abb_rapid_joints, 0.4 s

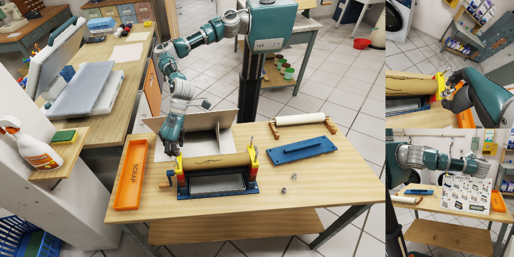R joints 62 66 -62 90 48 -66 53, 620 -409 1052, 5 -2 -100, 90 -43 5, 34, tips 15 22 125, 23 71 125, 6 71 125, -10 40 66, -21 40 59. Torso joints 795. Base. Camera 1090 -277 1630, -70 -10 -71, -4 99 -10
MoveAbsJ [62.3,65.7,-61.5,90.3,48.1,-66.3,52.5], vmax, fine, tool0;
g_MoveTo 34.3;
Set_thumb [15.2,22.1,124.5];
Set_index [23.3,71.4,125.1];
Set_middle [5.8,71.4,125.1];
Set_ring [-9.6,40.3,66.2];
Set_little [-21.5,39.5,59.2];
Set_torso [795.0];
Set_base [0.0,0.0,0.0];

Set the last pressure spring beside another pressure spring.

MoveAbsJ [60.7,65.6,-61.9,90.1,47.0,-64.7,53.6], vmax, fine, tool0;
g_MoveTo 23.9;
Set_thumb [15.2,28.1,124.5];
Set_index [23.3,67.4,125.1];
Set_middle [5.8,66.4,125.1];
Set_ring [-9.7,40.4,65.6];
Set_little [-21.3,39.5,58.9];
